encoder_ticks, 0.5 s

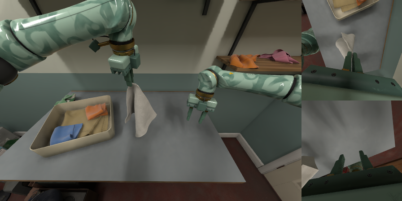R joints 104 43 -104 94 -104 101 36, 474 -215 167, -20 10 -97, -32 -95 -3, 45. L joints 115 23 -82 91 140 -125 6, 502 81 358, 19 1 -98, 94 -30 18, 5. Torso joints 331. Base. Head 0 40. Camera 154 0 557, 77 0 -64, 0 -100 0
3235,2540,867,3122,862,3199,2453,45,3356,2306,1112,3087,3643,624,2115,5,331,0,0,2048,2049,2503

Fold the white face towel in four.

3187,2500,908,3023,937,3221,2575,45,3336,2306,1140,3085,3650,599,2016,7,331,0,0,2048,2049,2503
